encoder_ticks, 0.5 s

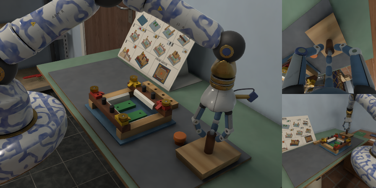R joints 10 54 -43 74 36 66 94, 531 -315 107, -1 -1 -100, -86 -51 1, 33, tips 0 -24 146, 21 12 147, -21 12 147. Torso joints 579. Base. Camera 1 -744 609, 48 71 -51, 84 -54 3
2157,2664,1561,2890,2463,2794,3121,33,0,-24,146,21,12,147,-21,12,147,579,0,0,2048

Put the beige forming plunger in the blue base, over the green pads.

2159,2673,1567,2895,2468,2780,3118,27,0,-20,146,16,9,147,-17,9,147,580,0,0,2048
